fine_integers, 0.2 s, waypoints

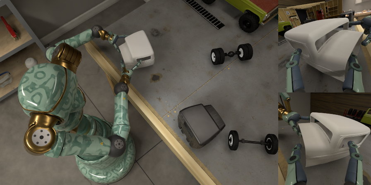R 266 290 87, 11 98 -14, 97 -7 24, 83, tips 0 -50 96, 0 49 97. L 226 389 84, 93 -34 -14, -37 -90 -24, 83, tips 0 50 96, 0 -49 97. Camera 444 -297 963, -12 43 -89, 99 12 -8
26567,28975,8714,-12666,-14596,-13792,8320,0,-5006,9623,0,4944,9674,22605,38892,8408,22137,-6896,20139,8320,0,4951,9640,0,-4896,9671

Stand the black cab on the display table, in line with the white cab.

27417,22039,9714,-13162,-13649,-13404,8320,0,-5035,9602,0,4976,9670,19489,39524,10408,22116,-6969,20176,8320,0,5020,9684,0,-4967,9676
